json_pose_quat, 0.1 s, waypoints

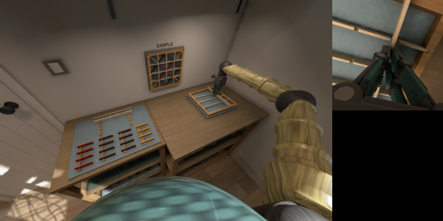R 911 -546 870, 1 -1 -100, 30 -95 1, 5. Base. Camera 132 -10 1456, 71 -8 -70, -11 -99 0
{"arm": {"position": [0.911, -0.546, 0.870], "rotation": [0.004, 0.989, 0.150, 0.005], "gripper": 0.005}, "base": [0.000, 0.000, 0.000]}

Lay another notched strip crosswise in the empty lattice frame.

{"arm": {"position": [0.910, -0.547, 0.865], "gripper": 0.000}, "base": [0.000, 0.000, -0.001]}
